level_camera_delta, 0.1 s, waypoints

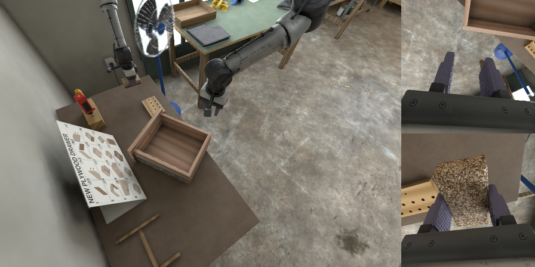R -380 792 867, -6 100 4, -50 -7 86, 54. L 73 572 478, -2 100 1, -89 -2 45, 40. Base. Camera 1700, 4 85 53, 100 -5 0

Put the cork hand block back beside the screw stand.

R478570547498495496490 L501500500500501500500 B500500500
